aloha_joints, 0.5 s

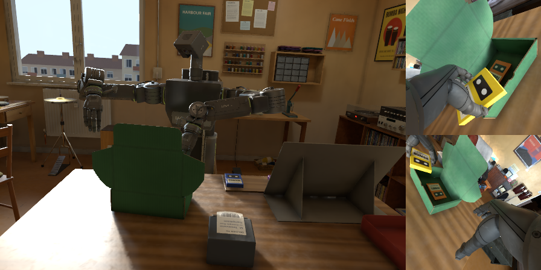R joints 79 78 -61 118 87 -71 15, 482 -292 245, 0 -1 -100, 90 43 0, 81, tips 13 -11 103, 17 88 105, 3 90 105, -11 91 102, -23 88 86. L joints 100 33 -104 114 58 -64 74, 514 40 138, -2 0 -100, -95 31 2, 65, tips 13 -2 105, 17 -79 106, 4 -80 105, -11 -80 102, -23 -77 91. Torso joints 655. Base. Camera 1438 226 494, -96 -12 -25, -14 99 6
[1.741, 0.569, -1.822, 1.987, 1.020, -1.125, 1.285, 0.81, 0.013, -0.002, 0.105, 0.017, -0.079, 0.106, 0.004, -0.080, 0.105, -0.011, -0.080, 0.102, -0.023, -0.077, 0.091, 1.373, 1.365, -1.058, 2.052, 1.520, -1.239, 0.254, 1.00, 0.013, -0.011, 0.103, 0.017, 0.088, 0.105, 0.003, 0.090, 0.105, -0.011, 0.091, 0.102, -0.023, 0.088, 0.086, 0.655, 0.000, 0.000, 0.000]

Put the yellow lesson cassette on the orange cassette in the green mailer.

[1.724, 0.160, -1.842, 1.538, 1.059, -1.248, 1.539, 0.63, 0.013, -0.021, 0.104, 0.017, -0.070, 0.107, 0.004, -0.074, 0.105, -0.011, -0.076, 0.102, -0.023, -0.077, 0.091, 1.369, 1.366, -1.060, 2.057, 1.516, -1.234, 0.257, 1.00, 0.013, -0.011, 0.103, 0.017, 0.090, 0.105, 0.003, 0.090, 0.105, -0.011, 0.091, 0.103, -0.023, 0.088, 0.086, 0.657, 0.000, 0.000, 0.000]
